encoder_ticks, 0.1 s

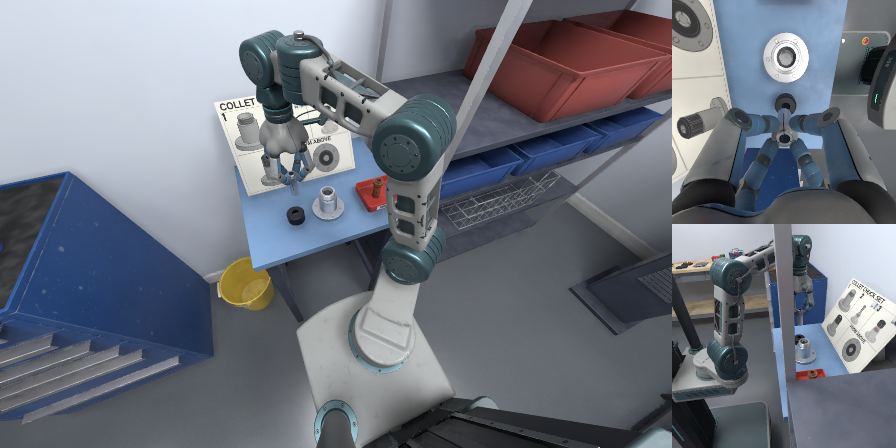R joints 45 -78 9 79 -3 92 -100, 480 83 190, 1 0 -100, -72 70 0, 27, tips 0 -21 156, 23 0 156, 0 24 157, -23 0 156. Torso joints 490. Camera 8 137 602, 54 -21 -81, -36 -93 0
2558,1163,2149,2948,2017,3091,910,27,0,-21,156,23,0,156,0,24,157,-23,0,156,490

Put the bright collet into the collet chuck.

2613,1196,2111,2996,1999,3084,841,12,0,6,140,-17,0,127,0,-18,126,18,0,126,490
